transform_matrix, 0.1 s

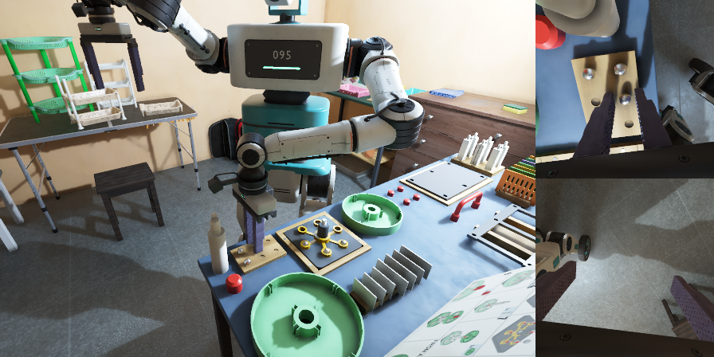R 183 -487 341, 0 0 -100, 0 -100 0, 128. L 425 -14 22, 0 0 -100, -73 -69 0, 28. Base. Camera 927 127 517, -85 -18 -50, -21 98 0
right matrix: 1.000 0.001 0.000 0.183 0.001 -1.000 -0.001 -0.487 0.000 0.001 -1.000 0.341; gripper: 0.128
left matrix: 0.687 -0.727 0.001 0.425 -0.727 -0.687 -0.002 -0.014 0.003 0.001 -1.000 0.022; gripper: 0.028
base: 0.000 0.000 0.000

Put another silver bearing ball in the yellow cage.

left matrix: 0.688 -0.726 0.001 0.425 -0.726 -0.688 -0.003 -0.014 0.003 0.001 -1.000 0.023; gripper: 0.007
